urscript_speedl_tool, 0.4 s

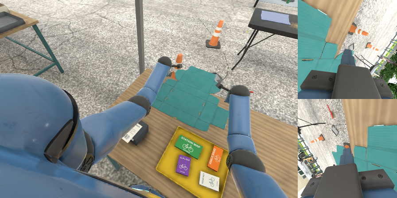R 478 660 544, 34 77 54, -41 64 -65, 0. L 114 661 777, 14 76 63, 16 -64 75, 0. Base. Head 32 51. Camera 1568, 0 78 62, 100 0 0

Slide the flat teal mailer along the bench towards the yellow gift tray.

speedl(in_tool([-0.001, 0.057, 0.067, 0.00, 0.00, 0.00]), a=5) # right
rq_move(254) # right
speedl(in_tool([0.000, -0.055, 0.067, 0.00, 0.00, 0.00]), a=5) # left
rq_move(254) # left
set_base([0.000, 0.000, 0.000])
set_head([0.00, 0.00])
